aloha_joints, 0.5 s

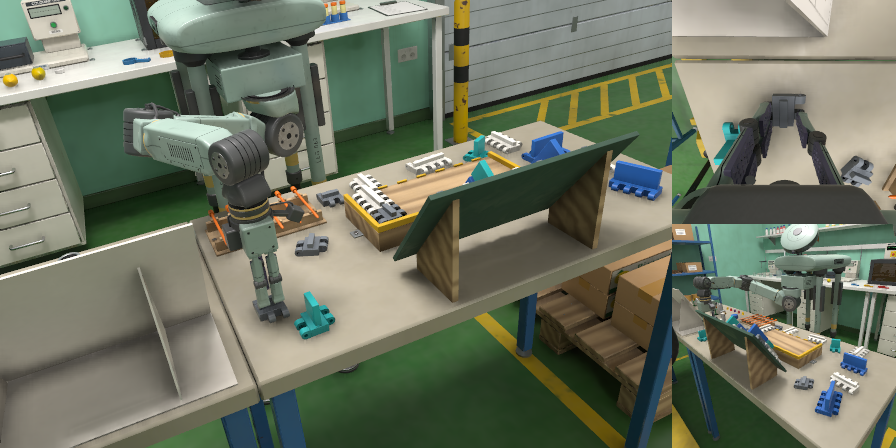R joints 66 110 -86 87 -70 95 -68, 737 -190 894, 0 0 -100, -100 0 0, 33. Torso joints 551. Base. Camera 1515 -328 1462, -81 29 -51, 39 91 -10
[1.158, 1.921, -1.494, 1.517, -1.225, 1.663, -1.185, 0.27, 0.551, 0.000, 0.000, 0.000]

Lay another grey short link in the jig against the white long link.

[1.161, 1.897, -1.510, 1.537, -1.246, 1.633, -1.177, 0.00, 0.551, 0.000, 0.000, 0.000]
